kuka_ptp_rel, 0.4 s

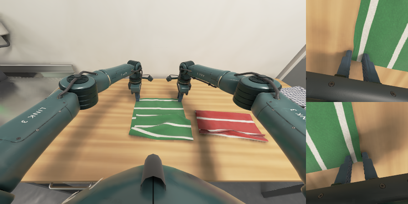R joints 85 15 -98 42 -86 79 -61, 624 -169 834, 0 1 -100, 100 -3 0, 23. L joints 85 0 -103 27 -80 80 -65, 629 98 833, -1 0 -100, -100 2 1, 23. Torso joints 349. Base. Head 0 43. Camera 111 0 1282, 73 0 -68, 0 -100 0

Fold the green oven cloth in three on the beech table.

R: PTP_REL {A1 0.15, A2 0.63, A3 -0.10, A4 1.48, A5 -0.14, A6 -0.03, A7 0.87}
R: GRIP(17.2)
L: PTP_REL {A1 0.13, A2 0.94, A3 -0.11, A4 2.08, A5 -0.15, A6 -0.29, A7 1.10}
L: GRIP(17.5)
